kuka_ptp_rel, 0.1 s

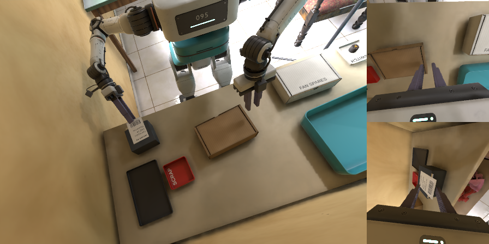R joints 117 135 -116 132 -83 43 65, 375 -415 96, 80 29 -52, -52 -11 -85, 54. L joints 134 17 -127 98 119 -65 74, 492 94 150, 21 4 -98, -19 98 0, 27. Torso joints 294. Base. Camera 774 -130 846, -39 -7 -92, 23 96 -17

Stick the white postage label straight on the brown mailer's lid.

R: PTP_REL {A1 -0.07, A2 -0.23, A3 -0.10, A4 0.09, A5 -0.45, A6 -0.21, A7 0.34}
R: GRIP(13.7)
